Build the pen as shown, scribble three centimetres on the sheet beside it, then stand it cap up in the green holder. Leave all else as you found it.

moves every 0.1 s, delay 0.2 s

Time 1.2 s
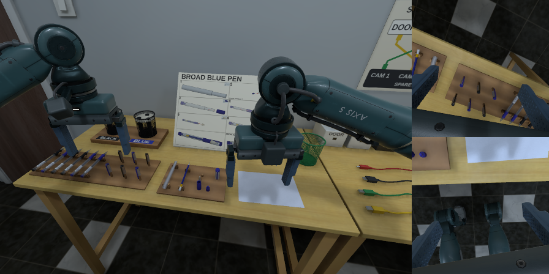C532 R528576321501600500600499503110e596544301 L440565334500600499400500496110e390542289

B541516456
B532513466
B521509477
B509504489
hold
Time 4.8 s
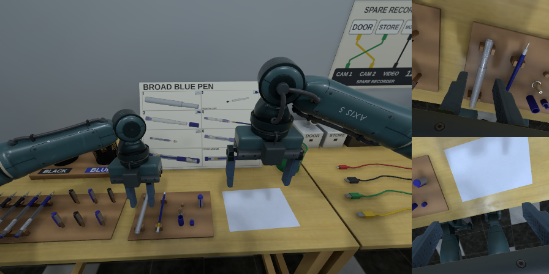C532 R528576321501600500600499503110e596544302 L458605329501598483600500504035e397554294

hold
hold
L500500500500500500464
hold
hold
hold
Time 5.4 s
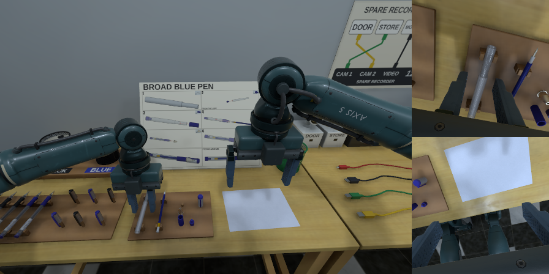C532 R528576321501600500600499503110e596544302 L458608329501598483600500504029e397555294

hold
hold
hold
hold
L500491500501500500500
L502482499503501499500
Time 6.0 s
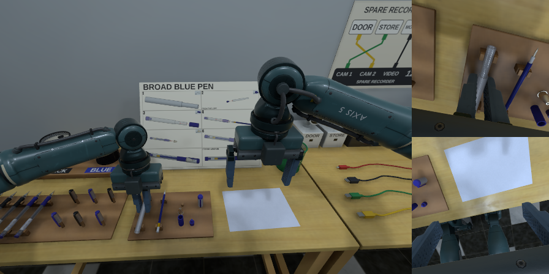C532 R528576321501600500600499503110e596544302 L458608329501598483600500504011e397555294

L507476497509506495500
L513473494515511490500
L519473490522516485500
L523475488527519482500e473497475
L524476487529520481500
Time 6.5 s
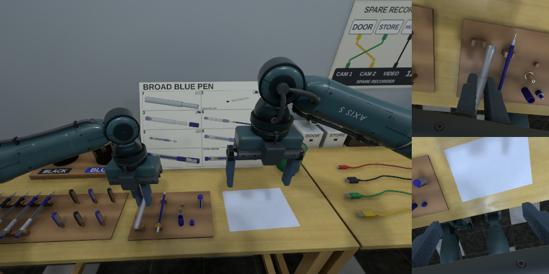C532 R528576321501600500600499503110e596544302 L462597327511599500599489492011e390552289

R499500499500499500460 L525476487530521480500
R491502494500495500460e495495503 L524482486530521480500
R481505487500490500460e491488505 L523489487529520481500
R469509479501483500500e484482508 L522492486529520481500
R461514473500478501500e475490512 L522494485530521480500
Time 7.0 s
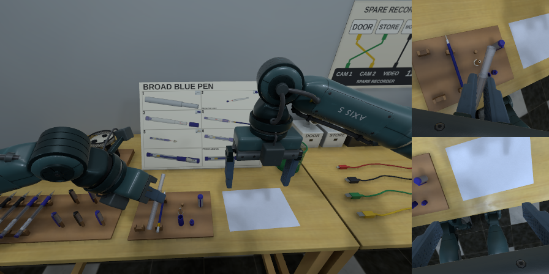C532 R525577319501600499600499508110e594542303 L475586319551576539579475445011e376555272

R459518472500477501500e466504515 L521494485530521480500
R461522473500478500460e466509514 L519495485528520481500
R469520478500483500461e471509510 L514497486523516485500e497504491
R479514485500488500500 L509498490516511489500e499500499
R489507493500494501500 L506498494509506495500e501498502
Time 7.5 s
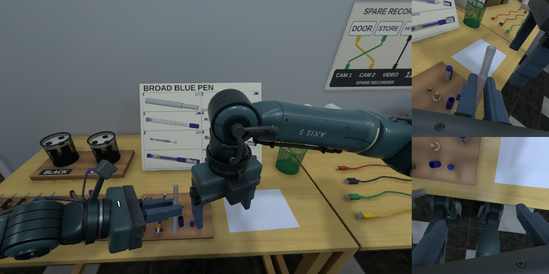C532 R505586305501600500589499546085e578542310 L487582311587528541545493411011e371561258

R497503498
hold
hold
hold
hold
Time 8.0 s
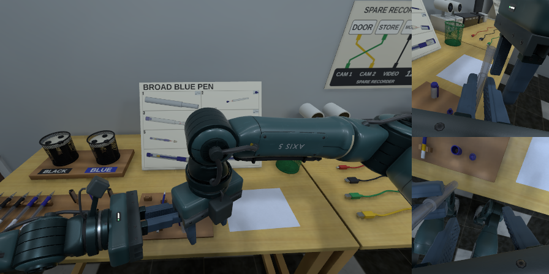C532 R501589303500600500585500553060e575543310 L489582309591518537537501407011e371561259

L503501510
L506502520
L507505524499500499500
L506508523
L504511517
L502512509
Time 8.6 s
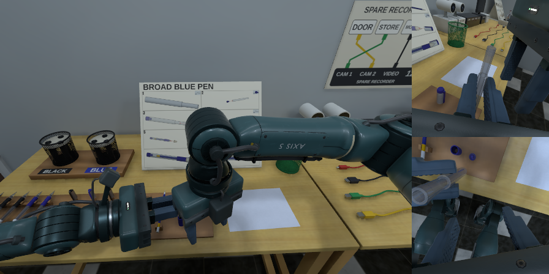C532 R501589303500600500585500553060e575543310 L491583317591517537537500407011e375560267

L500508503
hold
hold
hold
L500503499
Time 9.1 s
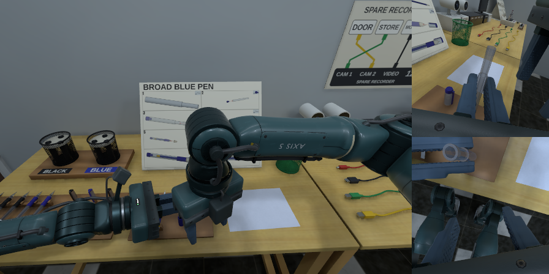C532 R501589303500600500585500553060e575543310 L492587321591517537538500407011e376562269

L499505499
L499506500
L499506500
L500506499
L500505500
hold
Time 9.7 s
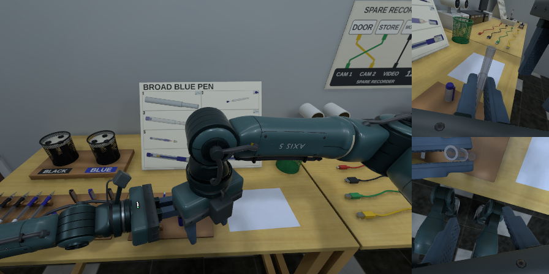C532 R501589303500600500585500553060e575543310 L491590321591517537538500407011e376564268

L500502500
hold
hold
R499495500500499500470 L500494500
R499489501500498500500 L500486500498500500500
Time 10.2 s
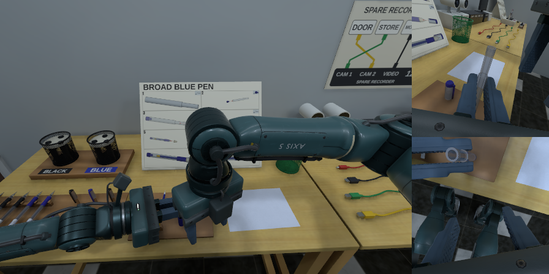C532 R501589303500600500585500553060e575543310 L491591321591517537538500407011e376564268

R498481502500497500500 L499478499493500496500
R497474502500497500500 L497477498485500490500e496482500
R497468502500496500500e496472498 L496482497474500483500
R497465502500495500500e497466496 L494487496466500478500
R496464503500495500500e496470496 L492489497462499475500
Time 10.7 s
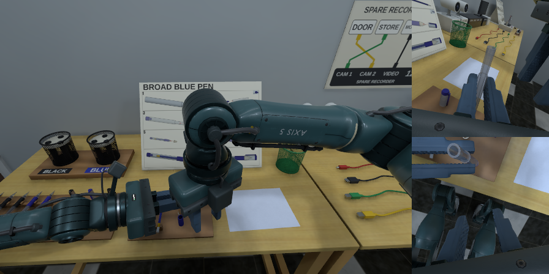C532 R500579303500600500583500556030e574535310 L491582320593513535537480409011e374556268

R496465502499495500500e495469494 L492490497461499474500
R497465502500495500500e496467492 L492491497461499474500
R497465503500496500500e496467490 L492491498461499475500
R496465503500496500500e494473491 L492492498460500476500
R494468504500495500500e491476491 L492494499460502477500
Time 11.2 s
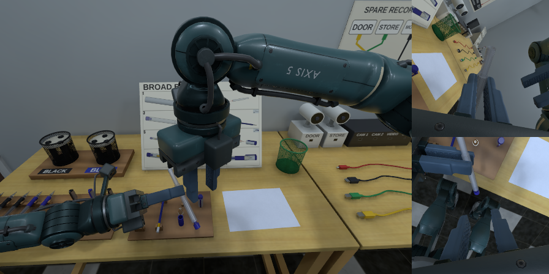C532 R498559305500600500577500564030e572517306 L487576318594493534511413451011e373555266

R490474507500494500500e488478492 L493495500459504479500
R485481511500494500500e483484495 L495497501458507482500
R479490516500493500500 L496499502458510484500
R475496520500493500500 L496499502457511484500
R475501520500493500500 L496499502456511484500
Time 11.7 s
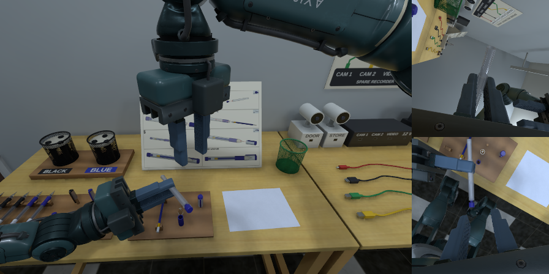C532 R492545309500600500570500572030e563508304 L483573318591485538473408527011e372551265

R477503517501493500500 L497499502457511484500e502486507
R482505513501494500500 L497499502458511484500
R488507509500495500500 L496498502459511485500e502493504
R494508505500496500500 L497499501466509488500
R498507502501497500500 L498499501476506491500
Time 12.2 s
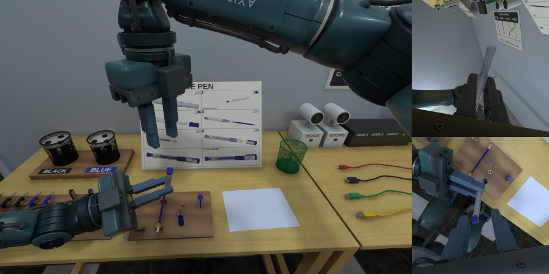C532 R481546318500600499560500580030e551510305 L481573319594484531465468588011e373545268

L499499500487503495500
R500501500500500501500 Le500501499
hold
hold
R500507500500500500494
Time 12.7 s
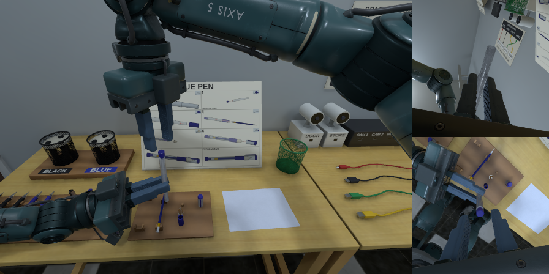C532 R480548319500600500557500582030e551511305 L480572320594483529471500596011e373545268

R500514500
R500515500
R500512500500500500476
R500507500
hold
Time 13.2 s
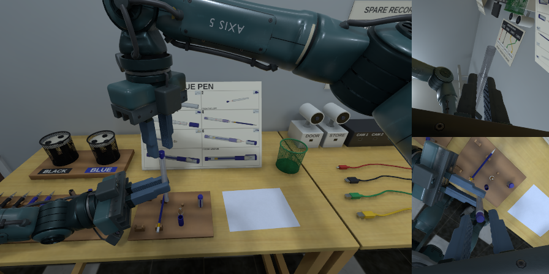C532 R480553319500600500557500582020e552514307 L480572319594483529471500596011e373545268

hold
R500501500500504500500
R500501500500524500500
R500501500500545500500
R500501500500555500500e501487494
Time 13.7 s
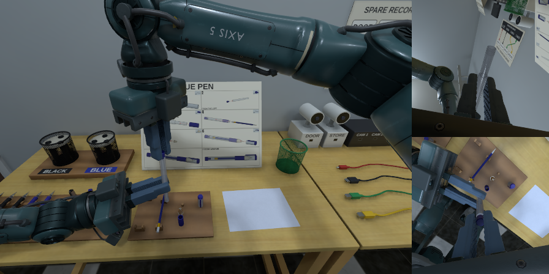C532 R480554319500600500563500578011e552514306 L480572320594483529471500596011e373545268

R500501500500556500500
R500501500500556500500
R500501500500556500500
R500501500500557500500e500486493
R499501500500557500500
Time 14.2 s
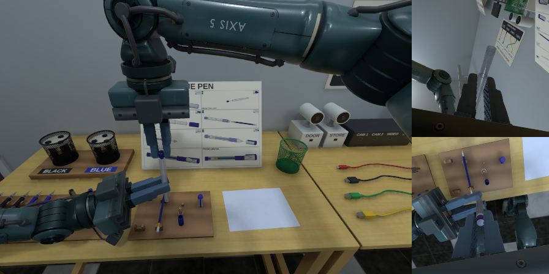C532 R480554319500600500599500486011e553508303 L480572320594483529471500596011e373545268

R499501500500556500500
R499502500500556500500 L501500500
R500501500500556500500e498485490
R499501500500556500500
R499501500501556500500
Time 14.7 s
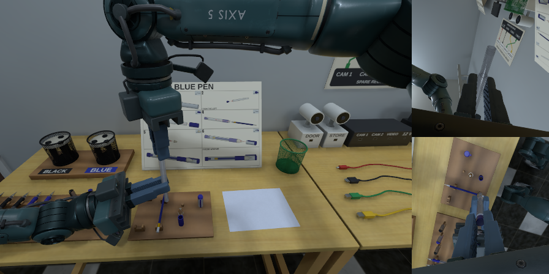C532 R480555319500600500535499406011e552500299 L480573320594483529470500596011e373545268

R499501500501556500500
R499501500501556500500e495485487
R499501500500556500500
R499501500500556500500
R500501500501556500500e492485485
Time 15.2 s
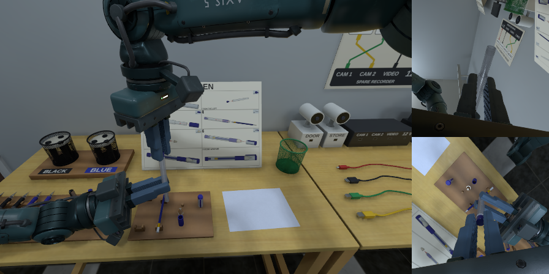C532 R480554319500600500435500424011e550493293 L480572320594483529470500596011e373545268

R500501500501557500500
R500501500500557500500
R500502501500556500500e488487483
R500502501500556499500
R500501500500556499500
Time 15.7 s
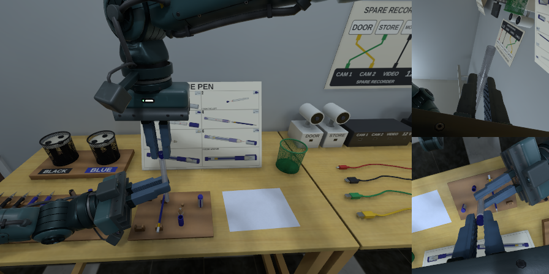C532 R480555319500600499402500521011e545485285 L480573320594483529471500596011e373545268

R500501501501552500510e493495491
R500501501501532500500
R500501500500511499500
hold
R500500500500496500500
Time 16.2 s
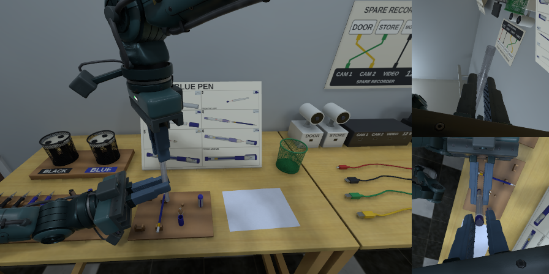C532 R480555319500600500448500586021e541483280 L480572319594483529471500596011e373545268

R500500500500475500500
R500500499500452500500
R500500500500442500500
R500500500500441500500
R500500501500442500500
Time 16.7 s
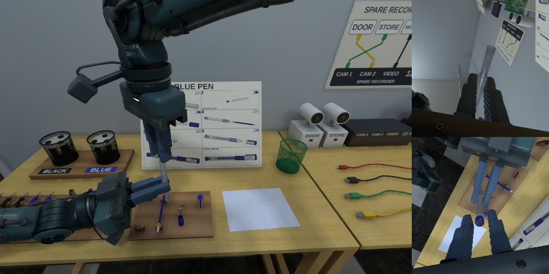C532 R480555319500600500414500552021e546486286 L480572320594483529471500596011e373545268

R500500500500441500500e508512514
R500500500500441500500
R500500500500441500500
R500500500500441500500
R500500500500441500500e505514511
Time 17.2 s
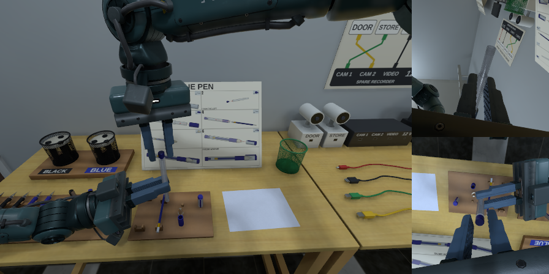C532 R480555319500600500416500446021e550494294 L480572320594483529471500596011e373545268

R500500500500441500500
R500500500500441500500
R500500500500441500500
R500500500500440500500e502512508
R500500500500441500500
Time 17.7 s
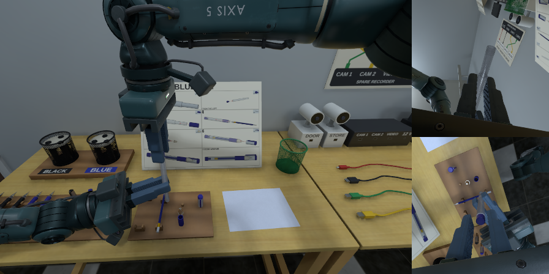C532 R480555319500600500513500401021e552503301 L480572320594483529471500596011e373545268

R500500500501441500500
R500501500500441500500
R501500500500441500500e500510505
R500500500500441500500
R500500500501441500500
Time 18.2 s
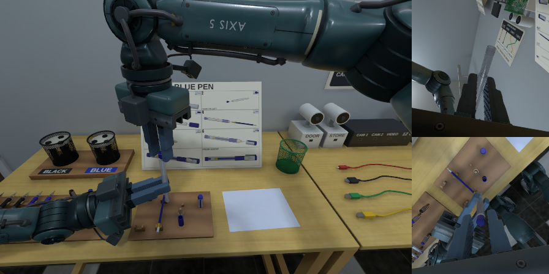C532 R480555319500600500595500469021e553510304 L480572320594483529471500596011e373545268

R500500500500441500500
R500500500500444499479
R500500500500466499500
R500500500500488500500
hold
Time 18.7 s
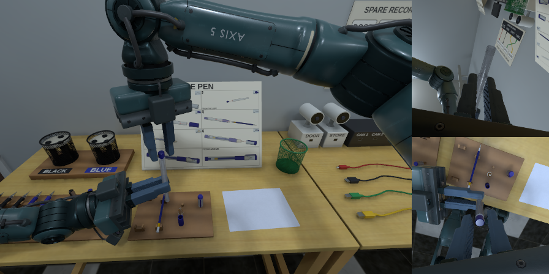C532 R480555319500600500574500567014e552515307 L480572320594483529471500596011e373545268

hold
R500500500
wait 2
R500500500500525500500
R500500500500550500500e501488495
R500500500500559500500
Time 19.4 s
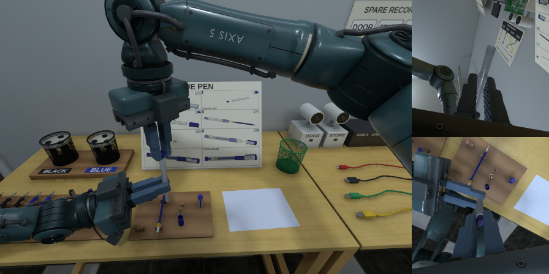C532 R480555319500600500575500567011e552515307 L480572320594483529471500596011e373545268

R500500500500559500500
R500500500500559500500
R500500500500559500500e500486493
R500500500500559500500
R500500500500559500500
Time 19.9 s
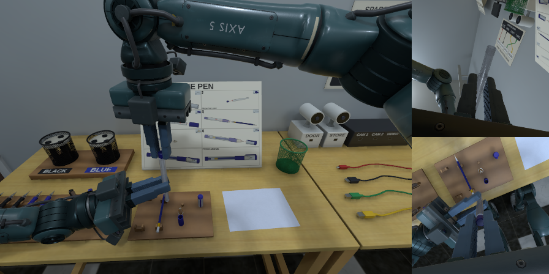C532 R480555319500600500593500463011e553508304 L480572320594483529471500596011e373545268

R500500500500560500500
R499500500500559500500e498485491
R499500500501559500500
R500501500501559500500
R500501500500559500500
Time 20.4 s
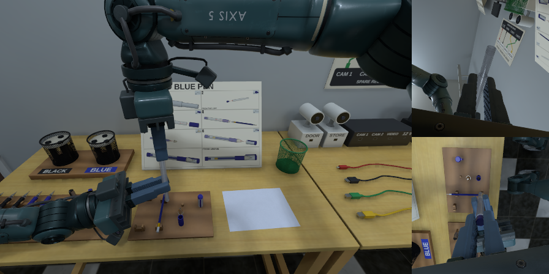C532 R480555319500600499507499400011e552500299 L480572320594483529470500596011e373545268

R500500500500559500500e495484487
R499500500500559500500
R500500500500559500500
R500501501500560500500
R500501501500559499500e490484483
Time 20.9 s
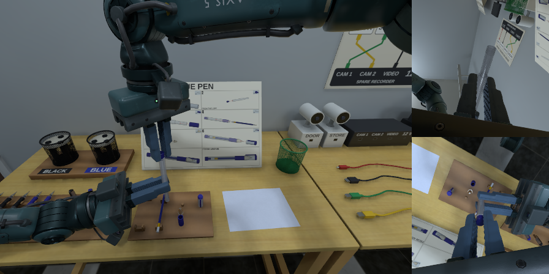C532 R480555319500600500413500451011e550493293 L480572320594483529471500596011e373545268

R500500500500559499500
R500500500501559499500
R500501500500559500500
R500501501500555500510
R500501501500534499500
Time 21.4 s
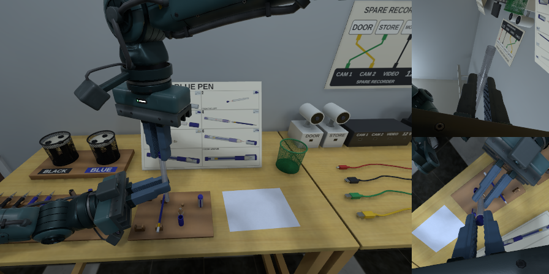C532 R480555319500600500418500558011e544485284 L480572320594483529471500596011e373545268

hold
R500500500500501500500
R500499500500496500500
R500499499500475500500
R500500499500452500500e510508512
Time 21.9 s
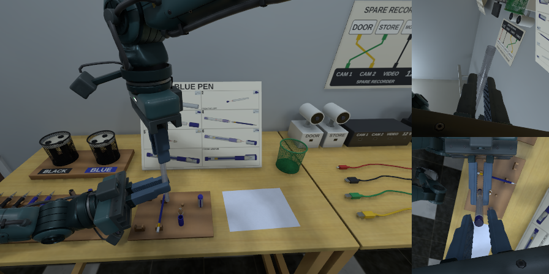C532 R480555319500600500448500585021e542484282 L480572319594483529471500596011e373545268

R501501500500443500500
R500500500500441500500
R500500500500441500500
R500500501501441500500
R500500500500441500500e507512513
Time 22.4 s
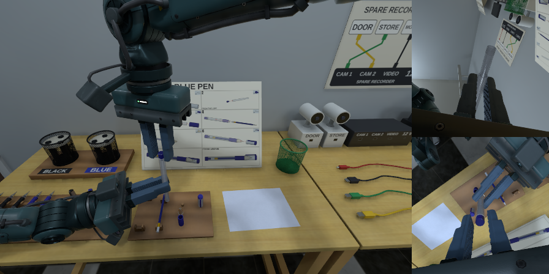C532 R480555319500600500400500510021e548490290 L480572320594483529471500596011e373545268

R500500500500441500500
R500500500500441500500
R500500500500441500500
R500500500500441500500e504514510
R500500500500441500500
